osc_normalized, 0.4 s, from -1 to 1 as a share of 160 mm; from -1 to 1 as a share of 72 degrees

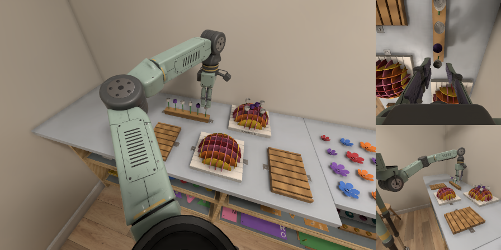R 798 -125 120, -1 -1 -100, 94 -35 -1, 34. Base. Camera 238 -5 515, 72 -4 -70, -6 -100 0

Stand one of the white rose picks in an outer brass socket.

[-0.001, -0.009, -0.103, 0.007, -0.005, -0.007, 0.43, 0.000, 0.000, 0.000]
